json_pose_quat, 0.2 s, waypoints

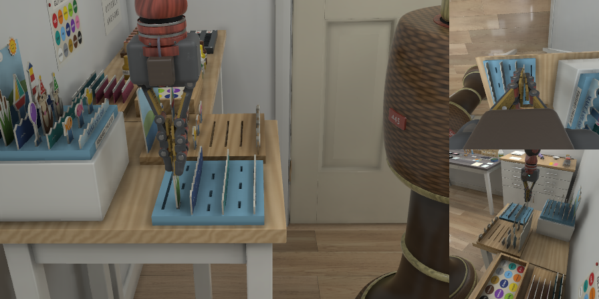R 698 212 897, -1 0 -100, 95 -31 -1, 1. Camera 808 943 1261, -22 -87 -43, -96 26 -4
{"arm": {"position": [0.698, 0.212, 0.897], "rotation": [0.002, -0.810, -0.586, 0.005], "gripper": 0.001}}

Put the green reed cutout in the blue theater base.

{"arm": {"position": [0.698, 0.212, 0.892], "rotation": [0.002, -0.810, -0.586, 0.004], "gripper": 0.000}}
